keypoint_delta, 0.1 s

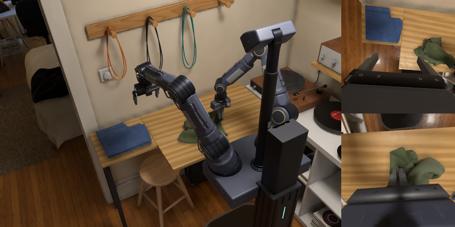R 191 1237 1512, -1 100 1, -89 0 -45, 5. L -215 991 1399, -12 95 29, 91 -1 42, 110. Base. Camera 2173, -5 62 78, 100 9 0

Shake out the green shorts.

R499470502494499504502499508 L511504489507493503507499525 B500500500
